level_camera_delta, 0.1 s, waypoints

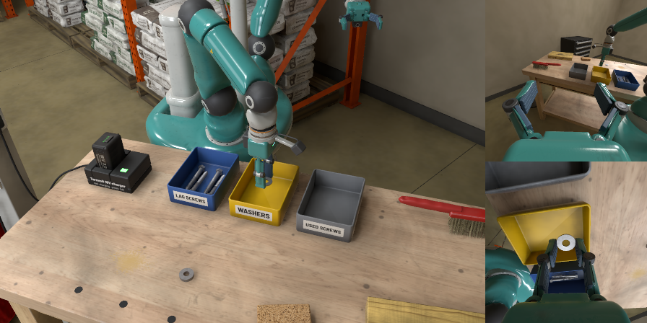R 18 758 915, 0 100 0, -44 1 -90, 32. L 349 581 1424, -6 7 -100, -100 -1 6, 96. Camera 1771, -3 61 79, 100 5 0

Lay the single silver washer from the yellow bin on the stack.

R451501446500505500497 L499500500
